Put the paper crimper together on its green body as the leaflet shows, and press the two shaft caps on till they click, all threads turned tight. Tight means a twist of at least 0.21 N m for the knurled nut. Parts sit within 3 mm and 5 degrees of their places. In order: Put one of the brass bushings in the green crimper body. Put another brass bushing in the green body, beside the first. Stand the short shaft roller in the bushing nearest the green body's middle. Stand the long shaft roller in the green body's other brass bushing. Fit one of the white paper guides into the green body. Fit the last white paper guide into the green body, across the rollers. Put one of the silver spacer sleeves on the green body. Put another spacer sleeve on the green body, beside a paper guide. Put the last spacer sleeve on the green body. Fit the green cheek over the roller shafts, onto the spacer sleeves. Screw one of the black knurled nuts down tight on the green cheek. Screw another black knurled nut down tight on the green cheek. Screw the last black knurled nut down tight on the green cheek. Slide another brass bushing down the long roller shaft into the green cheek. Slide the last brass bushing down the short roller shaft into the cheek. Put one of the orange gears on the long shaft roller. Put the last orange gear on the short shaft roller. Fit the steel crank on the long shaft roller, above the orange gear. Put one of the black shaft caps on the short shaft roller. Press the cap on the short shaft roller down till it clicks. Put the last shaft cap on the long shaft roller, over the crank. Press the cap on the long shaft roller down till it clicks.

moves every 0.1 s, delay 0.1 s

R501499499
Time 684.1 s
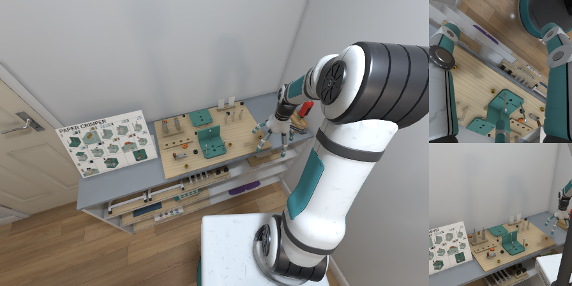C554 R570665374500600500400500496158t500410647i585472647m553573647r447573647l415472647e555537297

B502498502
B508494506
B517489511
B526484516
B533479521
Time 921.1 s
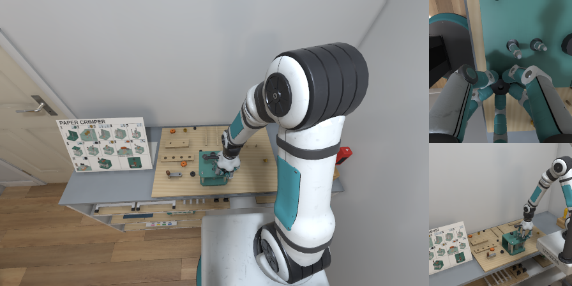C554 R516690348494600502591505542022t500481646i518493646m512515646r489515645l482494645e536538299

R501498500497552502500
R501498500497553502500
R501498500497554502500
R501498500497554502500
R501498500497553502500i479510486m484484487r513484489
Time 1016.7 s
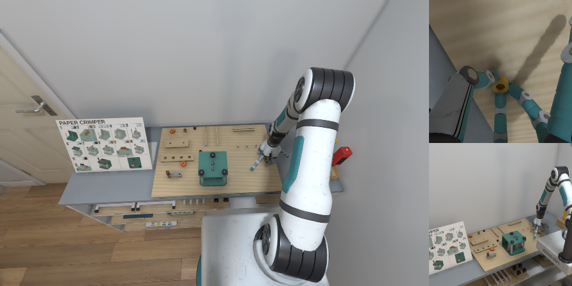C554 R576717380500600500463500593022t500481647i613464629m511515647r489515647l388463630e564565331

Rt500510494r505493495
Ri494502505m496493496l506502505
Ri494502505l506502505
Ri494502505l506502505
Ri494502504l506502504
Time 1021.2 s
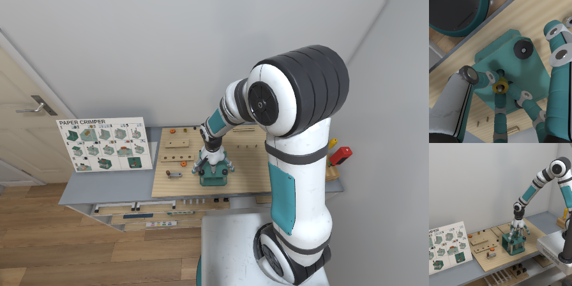C554 R502684351501600501496499600019t500483646i589471645m511514646r489514646l411471646e530539297

R501505499
R501504499
R501504499
R501504499
R501503499
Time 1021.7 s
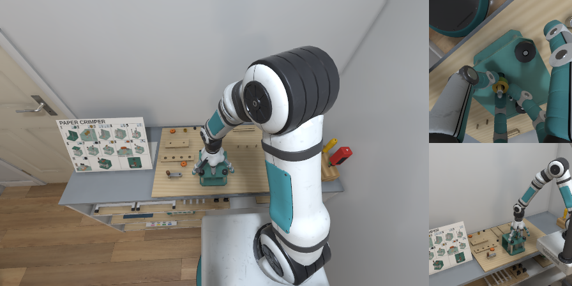C554 R502687351501600501496499600019t500483646i589471645m511514646r489514646l411471646e529540300

hold
hold
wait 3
R502498499
hold
hold
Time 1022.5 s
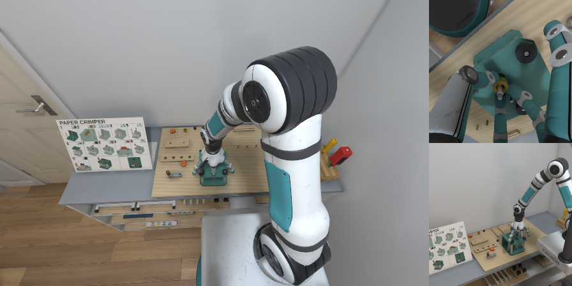C554 R502687351501600501496499600019t500483646i589471645m511514646r489514646l411471646e528540300

hold
R501501499
R501503499
R501504499
R501504499
R501505499
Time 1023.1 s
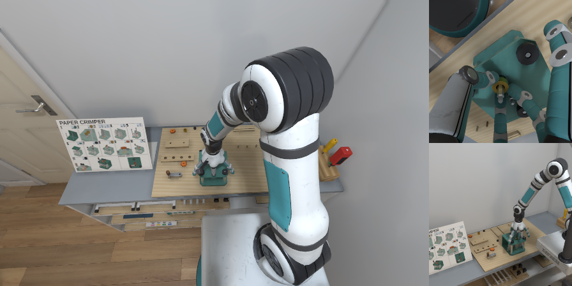C554 R502689351501600501496499600019t500483646i589471645m511514646r489514646l411471646e528541301

R501505499
R501503499
hold
hold
R501499499t501509495m497493496r504493495
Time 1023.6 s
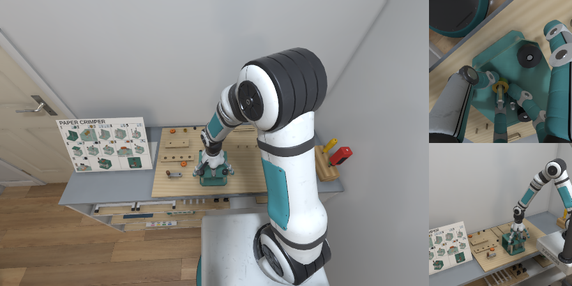C554 R502691351501600501496499600019t500483646i589471645m511514646r489514646l411471646e527542303

Rt500504498m498497498r502496498
Rt500501500m499500500r500500501
Rt500499500m500501500r500501500
Rr500501500
Rt500499499m501500499r499501499
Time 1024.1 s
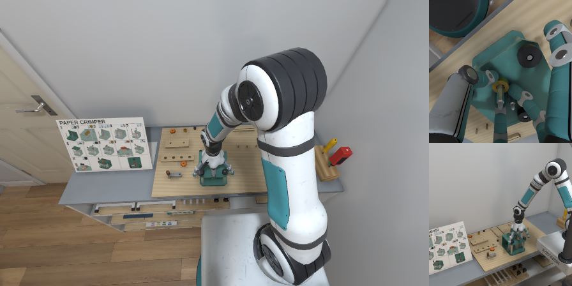C554 R502691351501600501496499600022t500481646i589471645m511516646r489516647l411471646e527542303

Ri502499499m501501500r499501500l498499499
Rt500498500m502502500r498502500
hold
Ri510497495l489497494
Rt500498500i513496492m501501500l487496492
R501494499i513496492l487496492
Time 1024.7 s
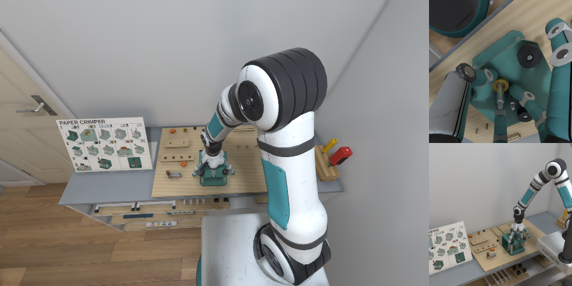C554 R502691351501600501496499600027t500479646i592470643m513517646r487518646l407470644e527542303

R501486499i512496492r500501500l489496492
R501476499t500499501i509497494l490497492
R501468499i507498494l494498495
R501467499l496499496
R501473499m500501501
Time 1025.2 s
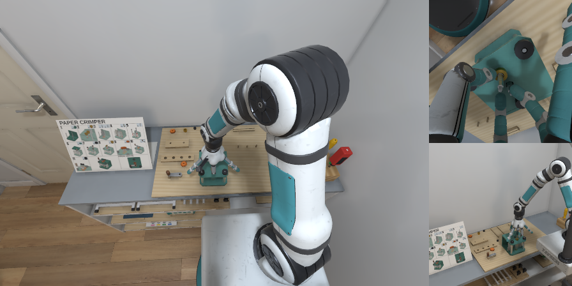C554 R502682351500600501496499600030t500477647i610464632m514518646r487519646l390464632e531538296

R501483500
R501492500l498500499
Rl499500499
hold
hold
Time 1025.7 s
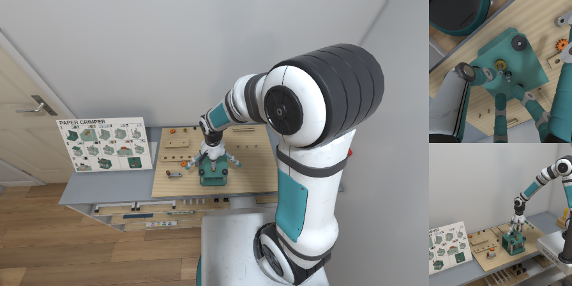C554 R502674351501600501496499600031t500477647i612464629m514519647r487519646l388464629e533535291

B500502500
B500509500
B500520500
B500531500
B501540500
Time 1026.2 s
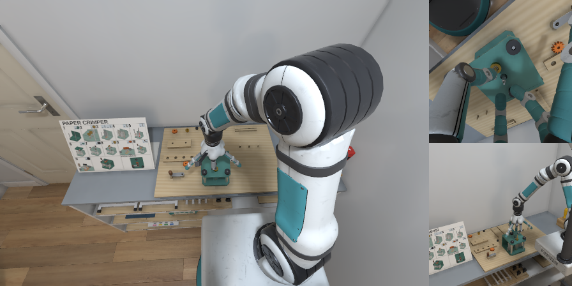C554 R501674351500600501496499600031t500477647i612464629m514519647r487519646l387464629e533535291

B501547500
R500500499 B501553500
B500557500
B500558501
B501558501
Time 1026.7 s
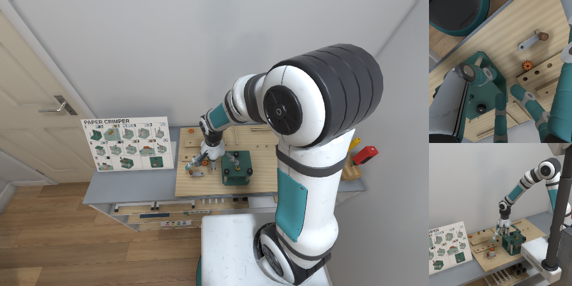C554 R502674351501600501496499600031t500477647i612464629m514519647r487519646l387464629e536535291

B501555500
B501551500
B500545500
B500537500
B500528500
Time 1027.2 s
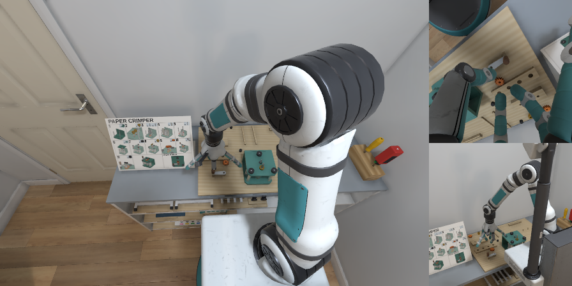C554 R503674351501600501496499600031t500477647i612464629m514519647r487519646l387464629e534535291

B500518501
hold
hold
hold
hold
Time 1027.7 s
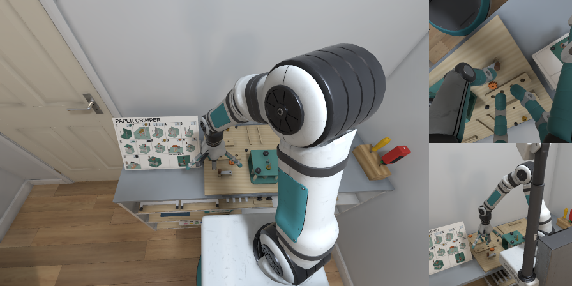C554 R502674351500600501496499600031t500477647i612464629m514519647r487519646l387464629e533535291

hold
hold
hold
hold
R505496506t500499500m501501500r499501500
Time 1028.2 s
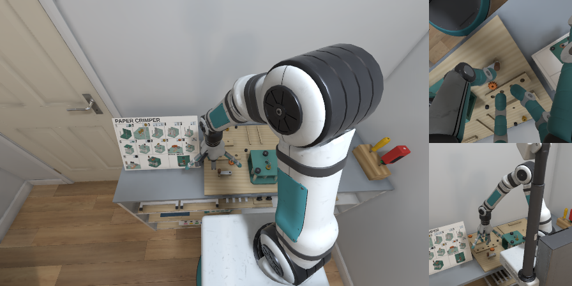C554 R502674351501600501496499600031t500477647i612464629m514519647r487519646l387464629e533535291

R509494515t500496500m502503500r497503500
R514496532
R516498547
R517502555
R517504558500500500500
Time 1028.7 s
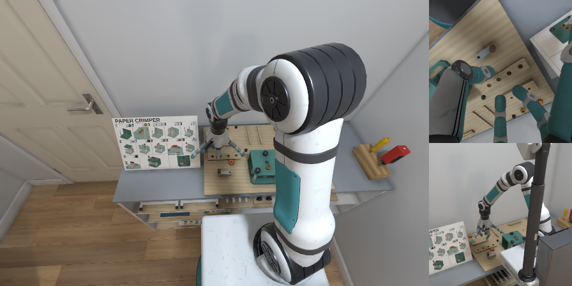C554 R508673367500600500496500600038t500473647i612464629m516522647r484521646l387464629e534538297

R517506559
R517508558
R516511557
R515513557
R515516557
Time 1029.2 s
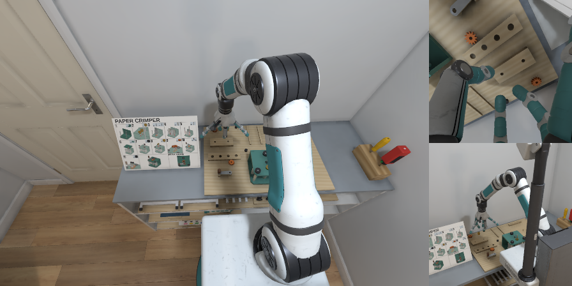C554 R516678399500600500496500600038t500473647i612464629m516522647r484522647l387464629e535551318

R514520556
R513525554
R511530550
R509536543
R506540535501500501500
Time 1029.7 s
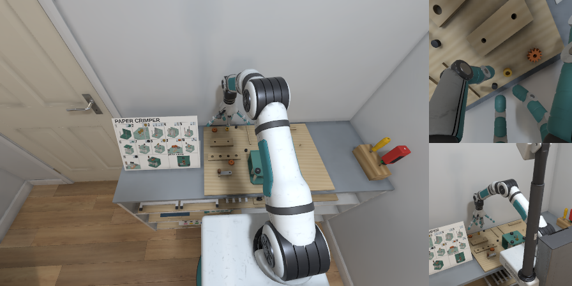C554 R523692428500600499496501600038t500473647i612464629m516522647r484522647l387464629e536576338

R504535521
R501526509
R500513502
hold
hold
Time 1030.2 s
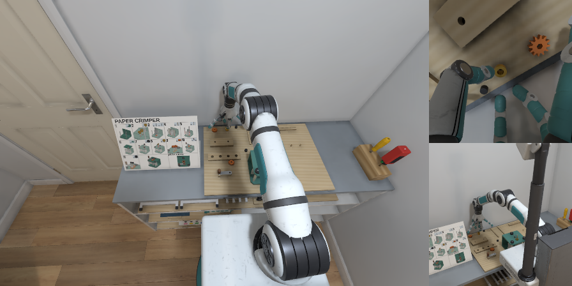C554 R524706436500600500496500600038t500473647i612464629m516522647r484522647l387464629e537596346

hold
R500510499
R500521499500499500500
R501526499
R501523499
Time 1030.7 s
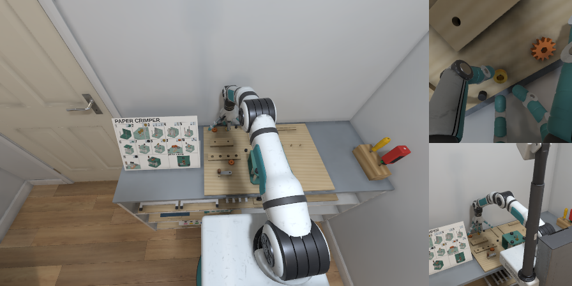C554 R524713436500600500495500600038t500473647i612464629m516522647r484522647l387464629e537602347

R501514499
hold
hold
hold
Rt500502500m498498500r501499500
Rt500506500m496495500r503496500
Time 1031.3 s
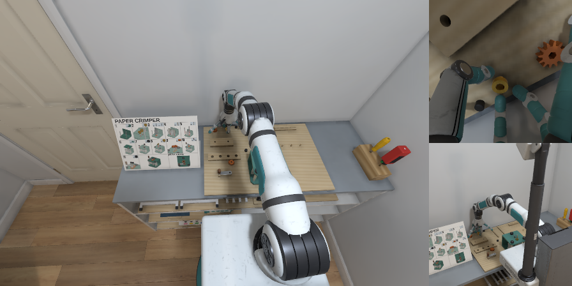C554 R524717436500600500495500600038t500473647i612464629m516522647r484522647l387464629e537604348

Rt500509500m495492500r505493500
Rt500506500m496495499r506491500
Rt500506500m496494499r503496500
Rt500503499m499498499r502498499
Rt500506497i499500501m497496498r503497498l501500501
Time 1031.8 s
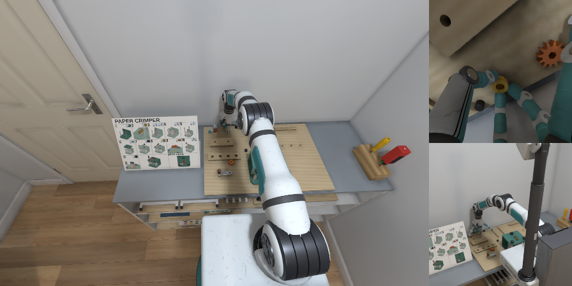C554 R524717436500600500495500600021t500481648i612464629m511515647r489515647l387464629e537604348

Rt500510494i494502505m495493495r505494495l504501504
Rt500511494m494492495r506492495l506502505
Rt500510495i494502505m494492495r505492495l506502505
Ri494502505l506502505
Rt500509495i494502505l506502505
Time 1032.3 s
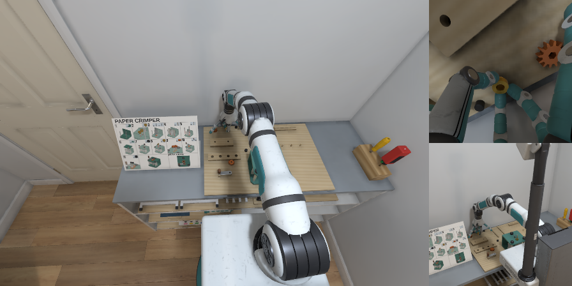C554 R524717436500600500495500600019t500483646i605466635m510514646r489514646l394466635e537604348

Ri494502504r505493496l506502504
R501497499i494502504l506502504
R501487498i493502504l507502504
R503476496500502500500i493502504l507502504
R509465485500508500500i494502504l507502504
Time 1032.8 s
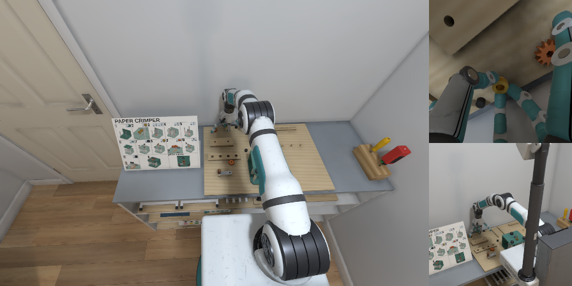C554 R524714436500600500495500600019t500483646i597469641m510514646r489514646l403468641e537603347

R516460473500514500500i495502503l507502504
R522459463500519500500t500510495m494491495
R527464456500523500500t500512494i499500500m493490494r507492495
R530468452500525500500t500513493i499500500m493489493r507491494
R531471450499526500500t500514492i499500500m492489493r508490493
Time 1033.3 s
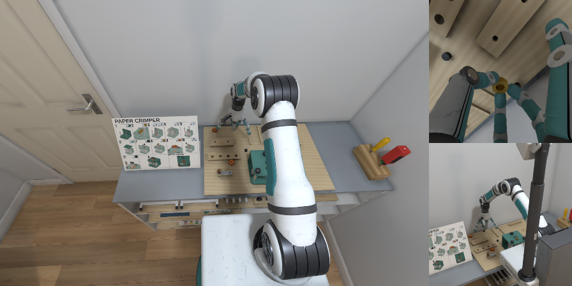C554 R534694419500600501527499596019t500483646i591471645m510514646r489514646l410471645e541574338

R531474448499527500500i498501501
R531477448499527500500
R532479447499528500500
R533481447499528500500
R533483446499528500500
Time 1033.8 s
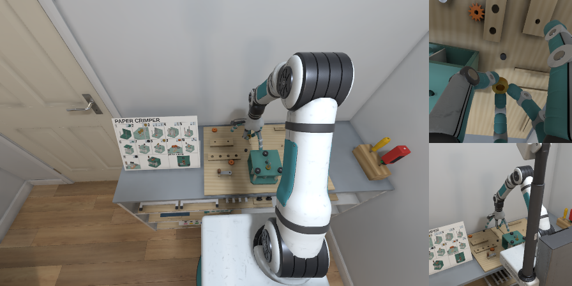C554 R552681388500600501574499567019t500483646i589471645m510514646r490514646l411471645e550547315

R533485446499528500500
R532490447499528500500
R530495451499526500500
R521505465499519500500
R511514481499510500500
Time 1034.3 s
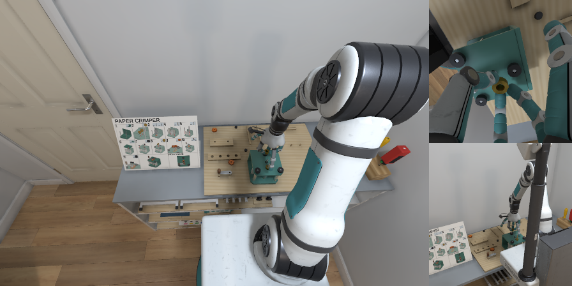C554 R567677364499600501596500528019t500483646i589471645m510514646r490514646l411471645e554538299

R505513493499504499500t500512493m493490493r506492495
R502505498500501499500t500509495m494492495r504494496
hold
hold
hold
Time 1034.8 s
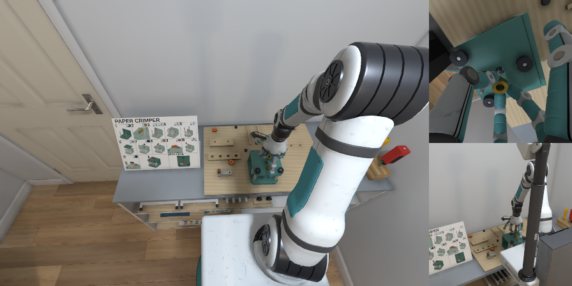C554 R568681361500600500597500523019t500483646i589471645m510514646r489514646l411471645e556538300

hold
hold
R501502499
R501504499
R501504499
R500504499
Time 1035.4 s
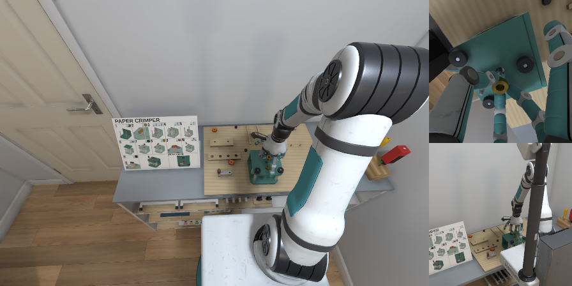C554 R568682361500600500597500523019t500483646i589471645m510514646r489514646l411471645e556538301

R500505499
R500505499
R501504499
R501503499
R501504499
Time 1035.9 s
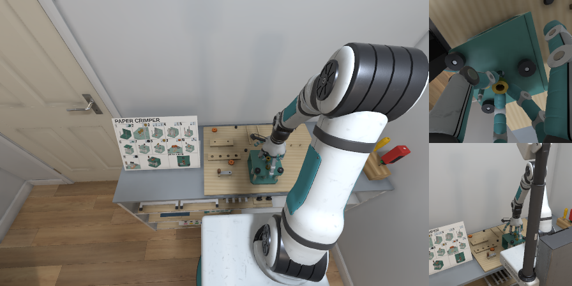C554 R568685361500600500597500523019t500483646i589471645m510514646r489514646l411471645e556540303

R500504499
R500504499
R501503499
hold
Rr505495497
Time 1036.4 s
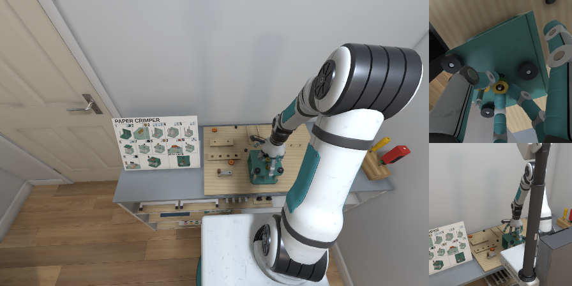C554 R569688361500600500597500523019t500483646i589471645m510514646r489514646l411471645e557541305

R500499499
hold
hold
hold
R501502499
R501504499
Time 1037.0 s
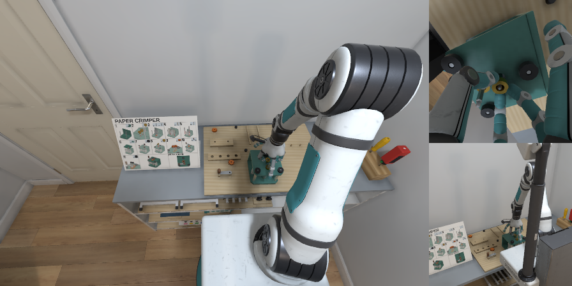C554 R568688361500600500597500523019t500483646i589471645m510514646r489514646l411471645e557541305

R500505499
R500505499
R500504499
R501504499501500499500
hold
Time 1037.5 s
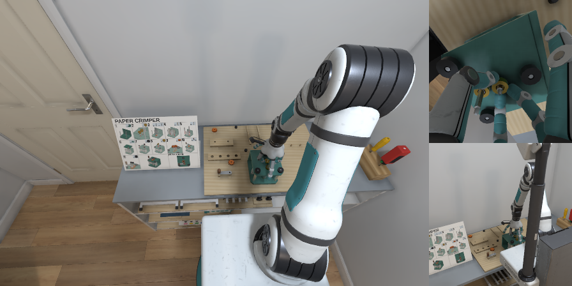C554 R568691361500600500597500523019t500483646i589471645m510514646r489514646l411471645e557542307

R500500499500500500500
hold
hold
R501500499t500508496m496493496r504495497
Rt500503499m498497499r502498499
Rt500499500m500501500r500501500
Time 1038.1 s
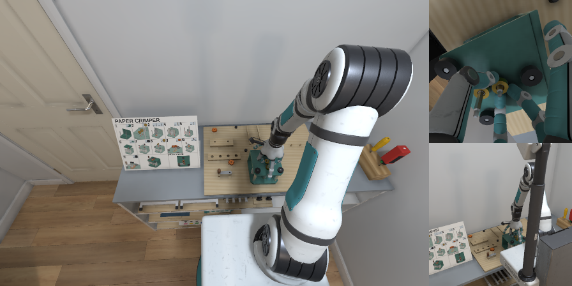C554 R568691361501600501597499523019t500483646i589471645m510514646r489515646l411471645e557542308

hold
Rt500499500m500501500r499501500
Rt500499500m501501500
Rt500497500m502502500r498502500
Rt500492500i507498496m505506500r497505500l493498496
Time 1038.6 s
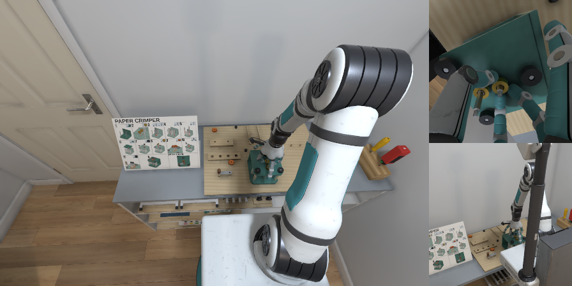C554 R568691361501600501597499523023t500481646i589471645m511516647r488516647l411471645e557542308

Rt500487500i513496492m507508500r495508500l487496492
Rt500485500i516495491m507508500r494509500l482494488
Rt500487500i515495490l485495490
Ri511496491l490497492
Ri507497494r499501500l493498494
